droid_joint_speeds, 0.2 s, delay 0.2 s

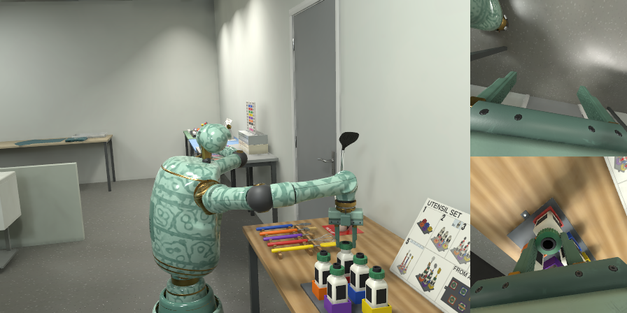R joints 135 68 -118 76 -116 113 -96, 529 -518 957, 0 0 -100, 91 -42 0, 42. L joints 109 34 75 94 40 128 5, 196 677 965, 0 0 -100, 0 100 0, 110. Torso joints 207. Base. Camera -64 -1811 1502, 17 97 -16, 98 -18 -5

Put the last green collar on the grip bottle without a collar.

[-0.15, 0.02, 0.22, 0.00, -0.13, 0.08, 1.90, 0.71, 0.00, 0.00, 0.00, 0.00, 0.00, 0.00, 0.00, 0.00, 0.000, 0.000, 0.000, 0.00]
